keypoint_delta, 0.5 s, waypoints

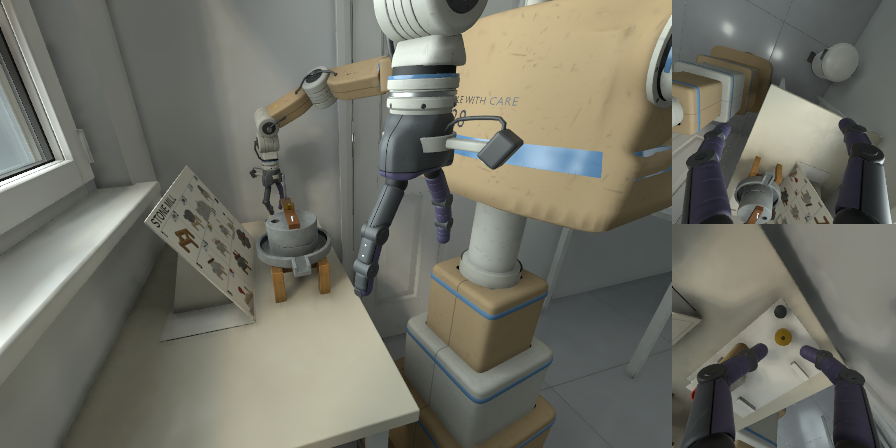R -230 405 1028, 1 100 -1, 39 0 92, 37, tips 0 -27 146, 0 26 146. L 75 172 290, 0 100 0, -74 0 -68, 126, tips 0 73 146, 0 -72 147. Base. Camera 469, -1 42 91, 100 3 0

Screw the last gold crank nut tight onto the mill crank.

R501546498500499504497500496t500500500i500500500 L500500500t500501500i500499500 B500500500
